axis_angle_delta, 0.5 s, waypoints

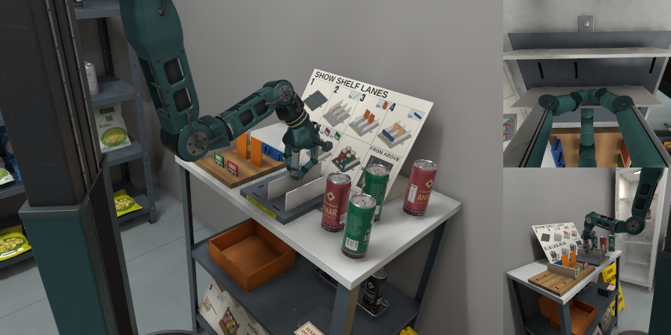R 415 178 65, -1 -1 -100, -100 -5 1, 0, tips 0 -6 151, 5 3 152, -10 6 151. Base. Camera 190 -748 600, 9 87 -48, 100 -9 2

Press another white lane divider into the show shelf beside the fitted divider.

position: -0.1 0.2 2.4; gripper: 0.9; thumb: 0.0 -0.8 0.0; index: 0.7 0.4 0.0; middle: -0.6 0.3 0.0
base: 0.0 0.0 0.0
